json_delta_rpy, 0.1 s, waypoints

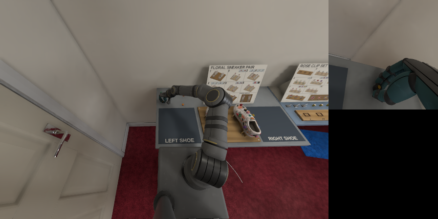R 576 169 819, 0 0 -100, 60 80 0, 10, tips 12 28 105, 20 51 106, 6 50 105. Base. Head 0 56. Camera 12 159 1536, 56 0 -83, 0 -100 0

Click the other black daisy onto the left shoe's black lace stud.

{"arm": {"position": {"x": -3.6, "y": -11.0, "z": 18.3}, "rotation": {"roll": -0.3, "pitch": -0.3, "yaw": 0.3}, "grip": 0.00, "thumb": {"thumb_x": 1.0, "thumb_y": 7.0, "thumb_z": -2.0}, "index": {"index_x": -1.1, "index_y": -5.8, "index_z": -1.9}, "middle": {"middle_x": -0.2, "middle_y": -3.7, "middle_z": -1.5}}, "base": {"forward": 0.0, "left": 1.1, "turn_left": 0.0}, "head": {"pan": -0.5, "tilt": -0.3}}
